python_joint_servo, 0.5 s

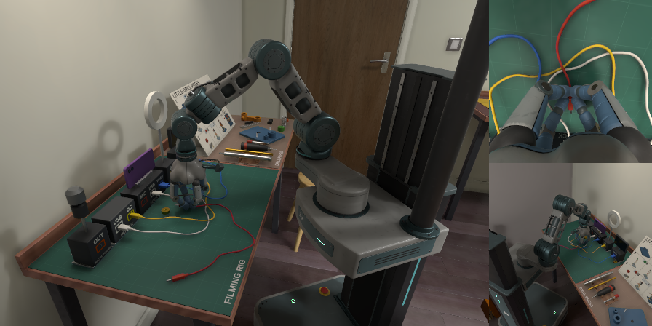R joints 89 -84 29 102 1 48 -24, 462 -204 821, 1 -1 -100, 95 31 1, 7, tips 0 -11 156, 10 0 155, 0 16 157, -17 0 157. Torso joints 523. Base. Camera 551 588 1361, -29 -84 -46, -95 32 0
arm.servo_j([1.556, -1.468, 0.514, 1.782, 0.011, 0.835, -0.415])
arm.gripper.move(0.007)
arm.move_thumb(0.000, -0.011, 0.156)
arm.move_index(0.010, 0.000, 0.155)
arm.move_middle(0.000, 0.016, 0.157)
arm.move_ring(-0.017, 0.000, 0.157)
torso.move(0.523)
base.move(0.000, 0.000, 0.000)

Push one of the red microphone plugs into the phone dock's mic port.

arm.servo_j([1.542, -1.462, 0.477, 1.773, 0.012, 0.880, -0.408])
arm.gripper.move(0.000)
arm.move_thumb(0.000, -0.006, 0.153)
arm.move_index(0.002, 0.000, 0.151)
arm.move_middle(0.000, 0.003, 0.151)
arm.move_ring(-0.004, 0.000, 0.151)
